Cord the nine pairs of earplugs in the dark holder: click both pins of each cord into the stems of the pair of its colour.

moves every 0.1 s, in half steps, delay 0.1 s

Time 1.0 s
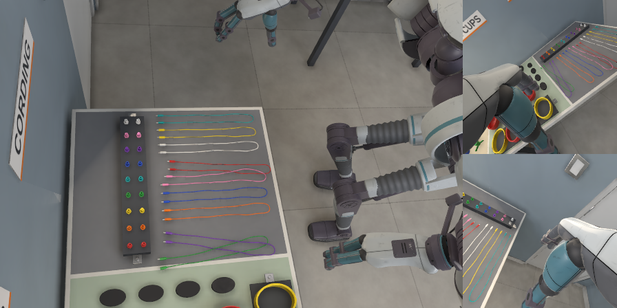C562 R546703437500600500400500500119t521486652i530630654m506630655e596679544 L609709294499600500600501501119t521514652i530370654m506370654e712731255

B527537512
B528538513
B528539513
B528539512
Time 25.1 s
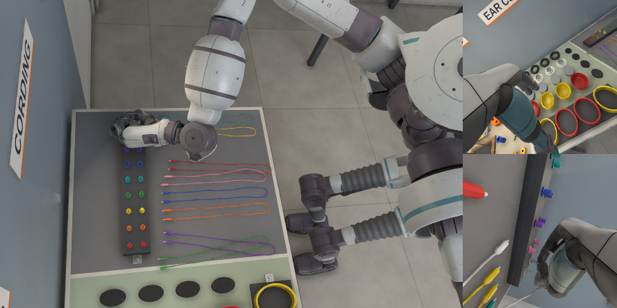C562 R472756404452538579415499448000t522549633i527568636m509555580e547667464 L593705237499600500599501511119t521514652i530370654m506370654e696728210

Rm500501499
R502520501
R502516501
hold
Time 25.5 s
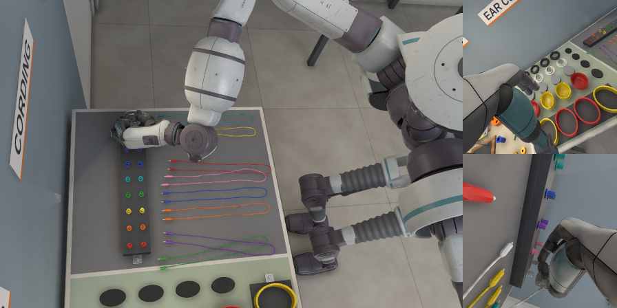C562 R472757404452538579415499448000t521549633i527568637m509556579e546667464 L593705237499600500599501511119t521514652i530370654m506370654e696728210

Rt508526483
R500510500t507522486i505476483m500499502
R501502498t505509494i503489492m500499506
R499500497t503496499i500503497m500497510
R501500498t503493500i499506498m500500508
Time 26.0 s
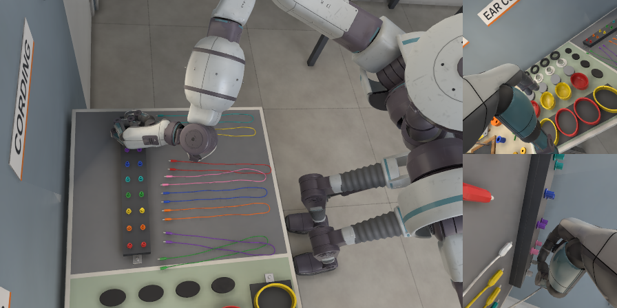C562 R471756404452538579415500448000t523548632i529568636m509554584e547667464 L592705237500600500599500511119t521514652i530370654m506370654e696728210

Rt502492501i497508499m500501508
R501496498t501495501i498506501m500501505
R502488497t500498501i499502501
R506474492i500499500
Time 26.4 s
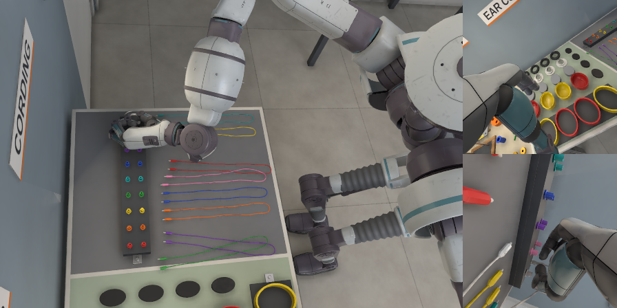C562 R472756403452538579415500448003t525541633i526576635m509555592e547666464 L593705237500600500599500511119t521514652i530370654m506370654e696728210

R513466485493510496500t499501500
R521462480484524492500i500499500
R527472482472540488500
R529486488460552488500
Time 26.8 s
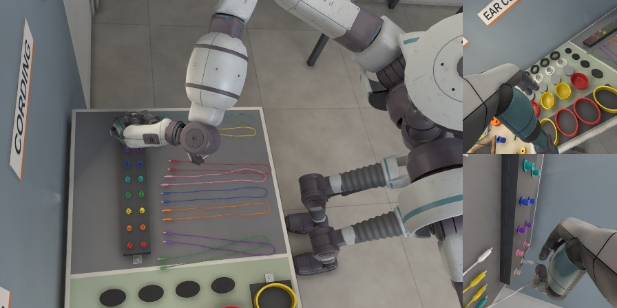C562 R476749400466549580408499461002t524542633i527575635m509555592e547664462 L593705237500600500599500511119t521514652i530370654m506370654e696728210

R531498494452560489500
R534500496448564494500
R538500497447566500500
R541500496445568507500e504526529
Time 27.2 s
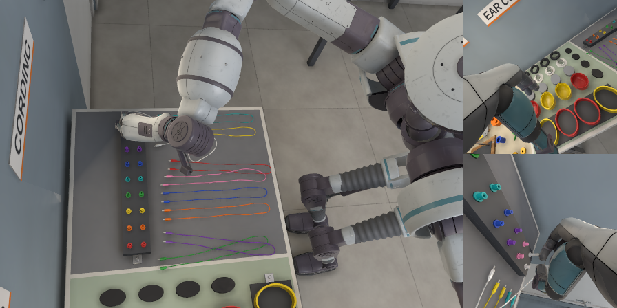C562 R485750398502577563400497506002t524542633i527575635m509555592e546671466 L592705237500600500599500511119t521514652i530370654m506370654e696728210

R541502496447568515500e508506527
R544504496449566521500e514484526
R545502497453566527500e517482533
R550506497456566530500e515484527
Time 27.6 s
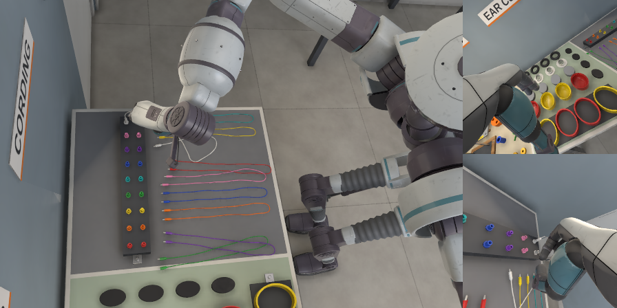C562 R495752396511596526415495553002t524542633i527575635m509555592e549671472 L593705237500600500599500511119t521514652i530370654m506370654e696728210

R548502493460566538500e513482521
R552508491464566543500e506500513
R550506490472564546500e498492492
R547508491478560543500e493474467
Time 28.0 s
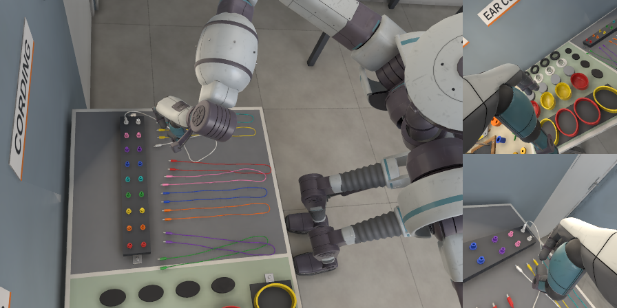C562 R504753393486599500451493587002t524542633i527575635m509555592e550669475 L593705237500600500599500511119t521514652i530370654m506370654e696728210

R539506488485552540500e490462447
R535510487491544535500e486466438
R524514492497532527500e487474441
R515522496501520517500e488488453
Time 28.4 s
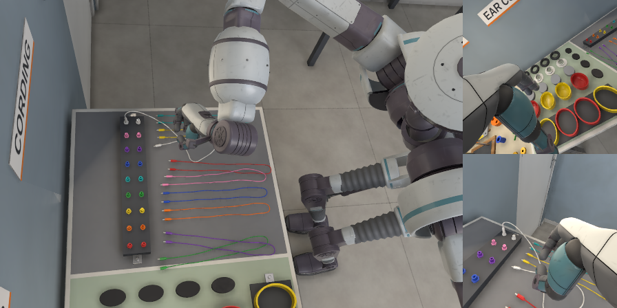C562 R511755391461592500483493598002t524542633i527575635m509555592e548662464 L593705237500600500599500511119t521514652i530370654m506370654e696728210

R507518497502510508500e492496473
R501508498501504503500e496500488
R500500500e499498497
hold
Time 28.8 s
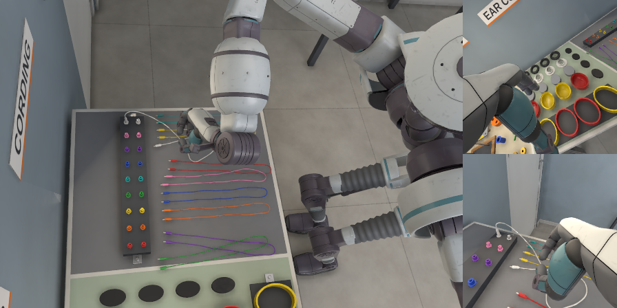C562 R511757391457590502488492599002t524542633i527575635m509555592e547662461 L592705237500600500599500511119t521514652i530370654m506370654e696728210

hold
R494504498498498499500
R484506499498494499500
R476508500496490499500
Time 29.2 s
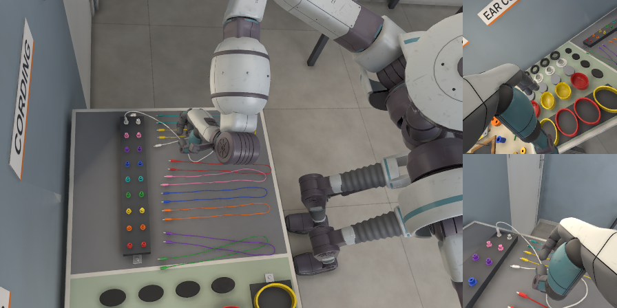C562 R510757390458591501486493599002t524542633i527575635m509555592e547662461 L593705237500600500599500511119t521514652i530370654m506370654e696728210

R471510500494486498500
R464514500494484498500
R460516499493482500500
R461518498493482500500
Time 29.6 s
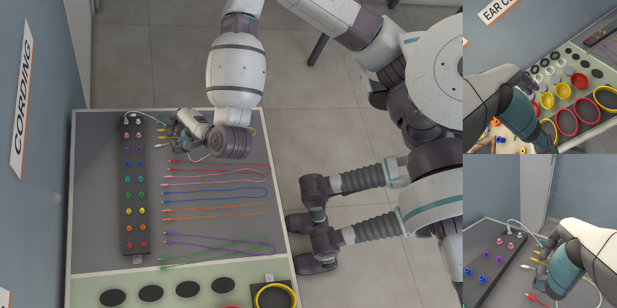C562 R503760390459591493475497597002t524542633i527575635m509555592e548664466 L593705237500600500599500511119t521514652i530370654m506370654e696728210

R465522498494484498500
R477524499496490499500
R488526499497494501500e498512503
R496522499e497510501
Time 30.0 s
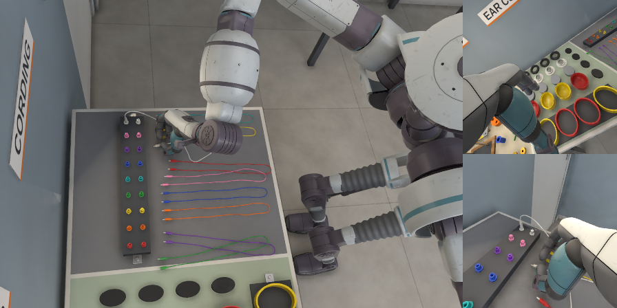C562 R498765389461591487467500595002t524542633i527575635m509555592e548667468 L592705237500600500599500511119t521514652i530370654m506370654e696728210

R500518500i500499500e497508498
R500514500t500504500i500496500e497508498
R500508500i500496500e498504499
Rt500504500i500496500e500500500
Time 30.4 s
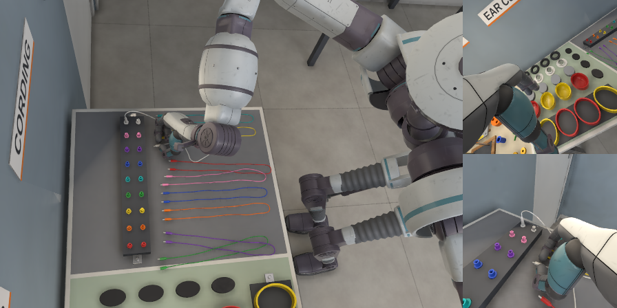C562 R497768389460591486467500594000t524545633i527570634m509555592e548668468 L593705237500600500599500511119t521514652i530370654m506370654e696727210

Rt500504500i500496501
hold
Rt501500500i500501501
Rt501502498i500500499m500500499
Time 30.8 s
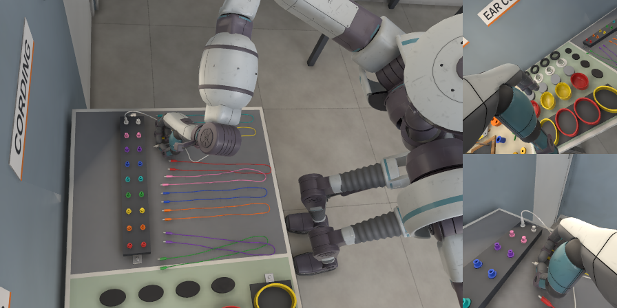C562 R497767389460591486467500594000t524546634i527568635m509555592e548667468 L593705237500600500599500511119t521514652i530370654m506370654e696728210

Rt501504497i501498498m500499496
R500506500i500497498
Rt500505498i500496499m500500496
Rm500500496
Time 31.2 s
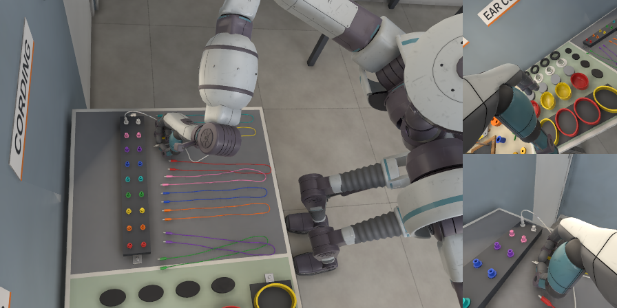C562 R497768389460591486467500594000t524546633i528568634m509554589e548667468 L593705237500600500599500511119t521514652i530370654m506370654e696728210

Rm500500496
R500498500t501507496i501495498m500500496
R500488500t501508496m500500496
R500470500498500499500t501509496i501494497m500500496
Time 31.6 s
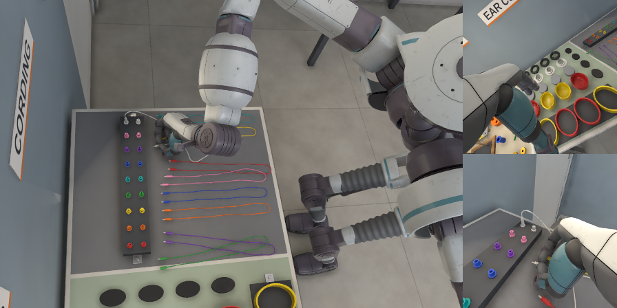C562 R497767389460591486467500594000t524546634i528568635m509554584e548667468 L592705237500600500599500511119t521514652i530370654m506370654e696728210

R500452500499498497500t501506497i501496498m500500496
R496436502503490492500t500504498i500498499m500501497
R492426504507480483500
R485410504512470475500m500501500e529460539
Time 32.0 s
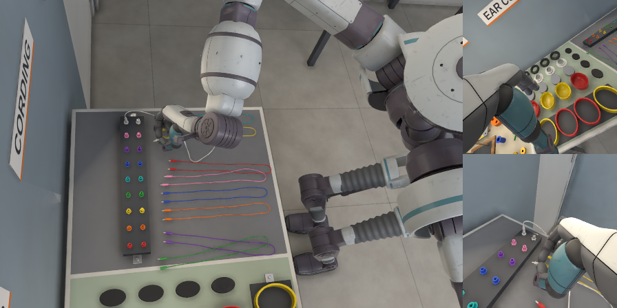C562 R497753390470594486458500591000t524547634i527568635m509555579e552660472 L593705237500600500599500511119t521514652i530370654m506370654e696728210

R481396507518460466500e529466539
R478388507526450462500
R475380505532442459500
R473376504538438461500t501504498i501497499
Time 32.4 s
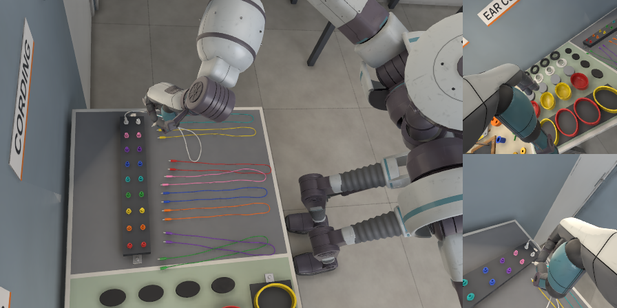C562 R494732392496600497432500573000t524547634i527568635m509555580e558651476 L592705237500600500599500511119t521514652i530370654m506370654e696728210

R475376505543438464500t501505497i501496498
R477378506548438472500t501506497i501495498m500500499e517432456
R477378506550438476500e512448460
R474380509553438482500t501507497i501494497e508464470
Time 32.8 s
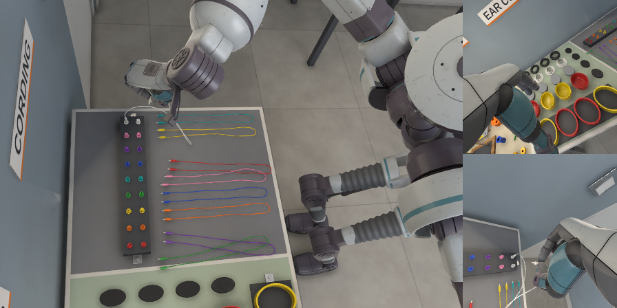C562 R489706394512594532407500536000t524547633i528568635m509555579e561638469 L592705237500600500599500511119t521514652i530370654m506370654e696728210

R474386514554440488500t501508496i501493496
R473386518555442493500e517468490
R473386523553442500500e517480507
R462394528551442503500e514496526
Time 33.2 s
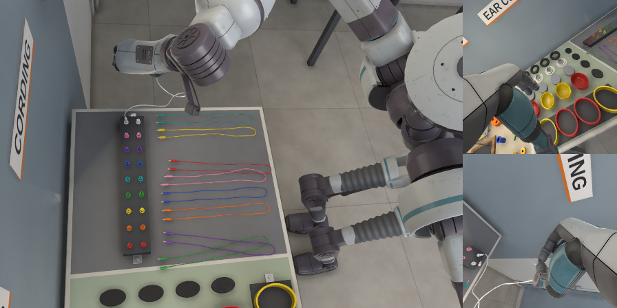C562 R483681399496574567400500495000t524547634i527568635m509555579e564632467 L593705237500600500599500511119t521514652i530370654m506370654e696728210

R452402533549444509500e511510541
R432426536546450514500e503526545
R411458539539456514500
R406512536530466513500
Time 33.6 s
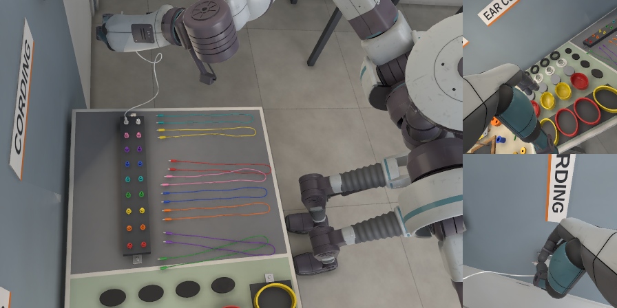C562 R469663407465549580408500460000t524547634i527568635m509555579e565635474 L593705237500600500599500511119t521514652i530370654m506370654e696728210

R421566529519476511500
R443610520512484508500
R467628514507490504500
R486636507
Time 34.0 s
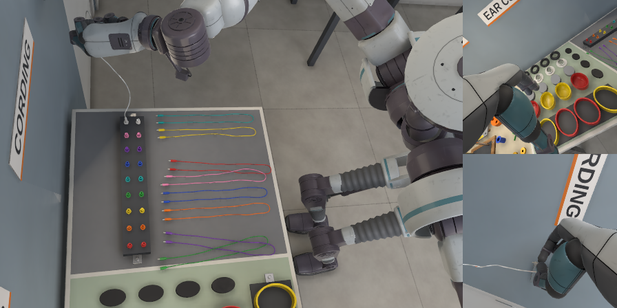C562 R455681412453538580414500449000t524547633i527568635m509555579e562645479 L592705237500600500599500511119t521514652i530370654m506370654e696728210

R496634502
R504634501500498500500e479548503
R510632499e482536495
R521630497e481536492
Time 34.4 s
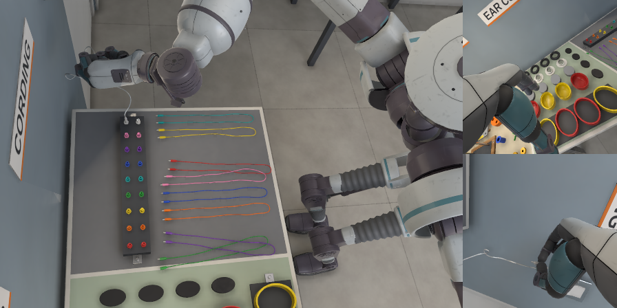C562 R456708412452538579415500448000t524547633i527568635m509555579e557655479 L592705237500600500599500511119t521514652i530370654m506370654e696728210

R532626492
R549616485
R567600480
R573584477
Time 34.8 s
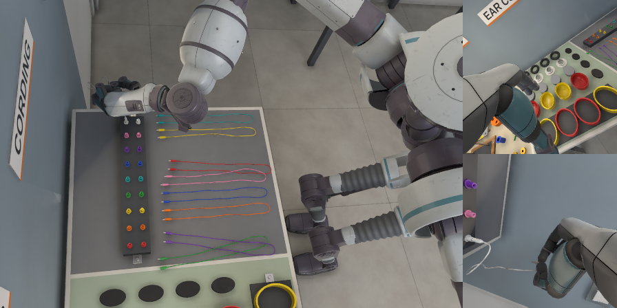C562 R465732409452538579415500448000t524547633i527568635m509555579e553664477 L592705237500600500599500511119t521514652i530370654m506370654e696728210

R572572479
R558564481
R543558486
R527550492
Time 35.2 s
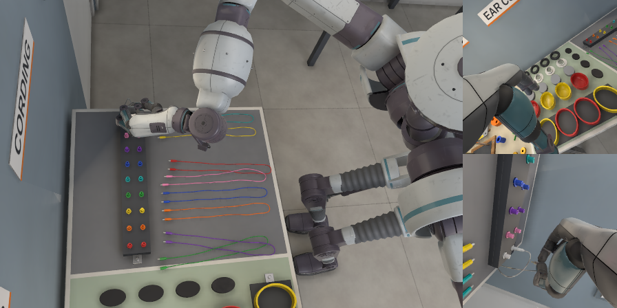C562 R478746405451538579415500448000t524547633i527568635m509555579e550670475 L593705237500600500599500511119t521514652i530370654m506370654e696728210

R518540495t501505498i501494497
R509526497t501504498i501495497
R504512498t501503499i501496498
Rm500500501
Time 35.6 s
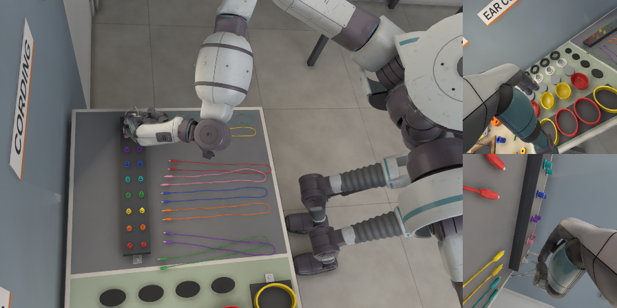C562 R480752404452538579415500448000t524547634i528568635m509555579e548673473 L592705237500600500599500511119t521514652i530370654m506370654e696728210

hold
hold
R498504503501500498500
R497508505
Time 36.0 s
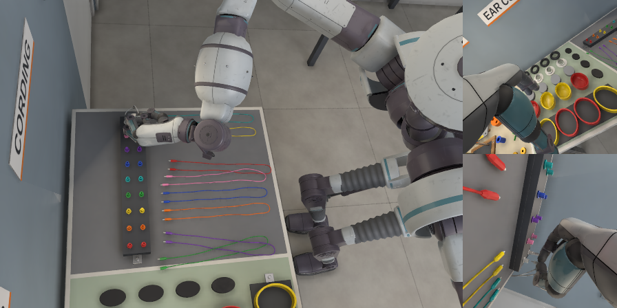C562 R480752405452538579415501448000t524547634i528567635m509555580e548673473 L593705237500600500599500511119t521514652i530370654m506370654e696728210

R497510505501500498500
R499510502
R500508500
Rt500504498m500500501
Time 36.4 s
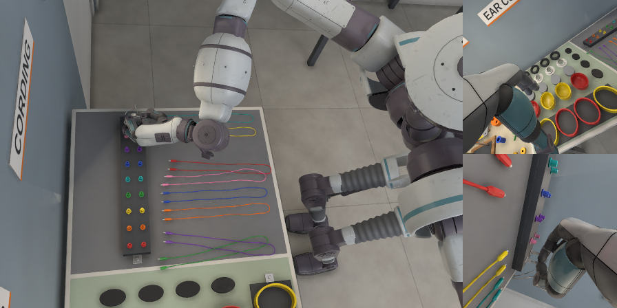C562 R480754405452538579415501448000t524547634i528568635m509555580e548674473 L593705237500600500599500511119t521514652i530370654m506370654e696728210

Rt501505498i501495498m499500500
Rt501504498i501496497m500500499
hold
Ri500496497m501500500
